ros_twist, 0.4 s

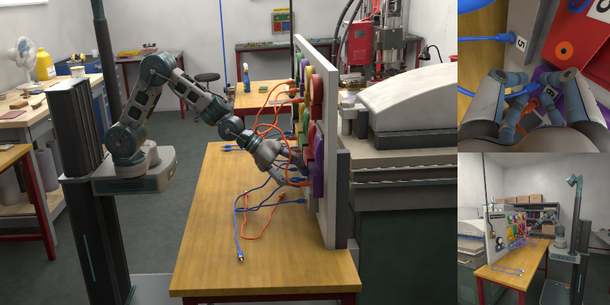R 635 -274 969, 79 -22 -58, 44 -45 78, 36, tips 0 -27 158, 27 0 157, 0 29 156, -27 0 158. Base. Camera 523 -1462 1522, -8 93 -36, 100 6 -7

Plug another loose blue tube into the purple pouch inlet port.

twist: {linear: {x: -0.003, y: 0.000, z: 0.001}, angular: {x: 0.00, y: 0.00, z: 0.00}}
gripper: {position: 0.033}
thumb: {thumb_x: 0.000, thumb_y: 0.015, thumb_z: -0.001}
index: {index_x: -0.015, index_y: 0.000, index_z: 0.001}
middle: {middle_x: 0.000, middle_y: -0.018, middle_z: 0.003}
ring: {ring_x: 0.013, ring_y: 0.000, ring_z: 0.000}
cmd_vel: {linear: {x: 0.000, y: 0.000}, angular: {z: 0.000}}
